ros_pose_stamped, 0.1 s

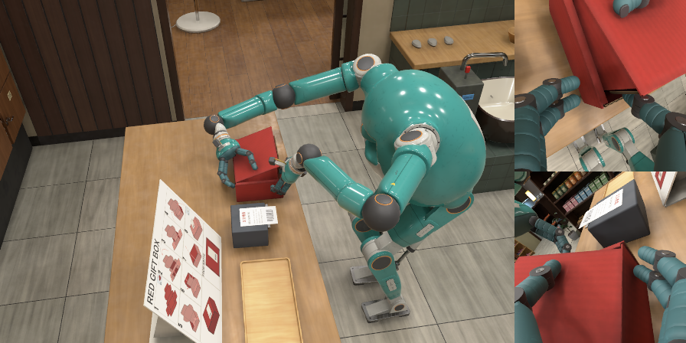R 603 60 87, -31 91 -28, 84 12 -52, 84, tips 0 -53 146, 12 49 147, -12 46 147. L 482 102 85, 30 -52 -80, -41 -83 38, 47, tips 0 34 145, 12 -30 146, -12 -30 146. Base. Camera 680 1357 1218, -8 -75 -65, -99 13 -4
right_pose: {position: {x: 0.6027, y: 0.0600, z: 0.0874}, orientation: {x: -0.633, y: -0.492, z: -0.196, w: 0.565}}
right_gripper: {position: 0.0839}
right_thumb: {thumb_x: 0.0000, thumb_y: -0.0533, thumb_z: 0.1456}
right_index: {index_x: 0.0115, index_y: 0.0493, index_z: 0.1470}
right_middle: {middle_x: -0.0115, middle_y: 0.0461, middle_z: 0.1470}
left_pose: {position: {x: 0.4819, y: 0.1022, z: 0.0851}, orientation: {x: 0.935, y: -0.167, z: 0.202, w: 0.240}}
left_gripper: {position: 0.0470}
left_thumb: {thumb_x: 0.0000, thumb_y: 0.0339, thumb_z: 0.1454}
left_index: {index_x: 0.0115, index_y: -0.0302, index_z: 0.1464}
left_middle: {middle_x: -0.0115, middle_y: -0.0302, middle_z: 0.1464}
base: {forward: 0.0000, left: 0.0000, turn_left: 0.000}

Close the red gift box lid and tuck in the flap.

right_pose: {position: {x: 0.6052, y: 0.0598, z: 0.0829}, orientation: {x: -0.621, y: -0.527, z: -0.241, w: 0.527}}
right_gripper: {position: 0.0663}
right_thumb: {thumb_x: 0.0000, thumb_y: -0.0461, thumb_z: 0.1455}
right_index: {index_x: 0.0115, index_y: 0.0497, index_z: 0.1470}
right_middle: {middle_x: -0.0115, middle_y: 0.0471, middle_z: 0.1470}
left_pose: {position: {x: 0.4691, y: 0.1146, z: 0.0931}, orientation: {x: 0.935, y: -0.163, z: 0.202, w: 0.240}}
left_gripper: {position: 0.0428}
left_thumb: {thumb_x: 0.0000, thumb_y: 0.0299, thumb_z: 0.1454}
left_index: {index_x: 0.0115, index_y: -0.0272, index_z: 0.1464}
left_middle: {middle_x: -0.0115, middle_y: -0.0272, middle_z: 0.1464}
